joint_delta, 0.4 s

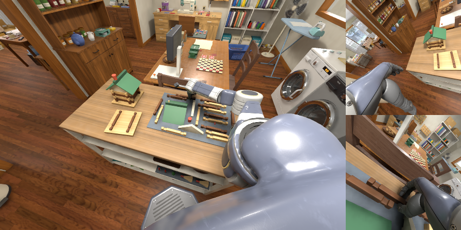R joints 51 71 -98 54 39 -52 70, 632 -473 33, 5 -5 -100, 71 -70 7, 19, tips 15 30 125, 24 64 125, 6 63 126, -10 40 66, -22 39 60. L joints 61 94 -41 97 78 -107 30, 465 305 427, 0 0 -100, -100 0 0, 96, tips 15 12 123, 21 -106 124, 4 -106 125, -13 -107 122, -28 -104 102. Torso joints 632. Base. Head -28 51. Camera 101 -36 647, 55 -30 -78, -47 -88 0

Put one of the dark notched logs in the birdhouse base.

R500500500500500500500481t500502499i500494501m500497500r500500500l500499500 B500500500 E501500
